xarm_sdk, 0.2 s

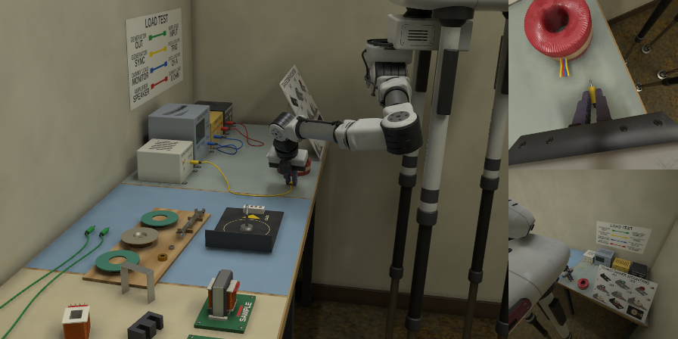R 508 41 16, -13 -45 -88, -96 27 0, 10. Base. Camera 515 1757 640, 6 -94 -33, -100 -7 1
arm.set_servo_cartesian([508.3, 40.5, 16.3, -179.9, -28.0, -105.7])
arm.set_gripper_position(79)
base.move(0.0, 0.0, 0.0)

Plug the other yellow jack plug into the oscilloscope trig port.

arm.set_servo_cartesian([527.0, 27.9, 56.8, -179.9, -28.0, -98.6])
arm.set_gripper_position(0)
base.move(0.1, 0.0, 0.0)
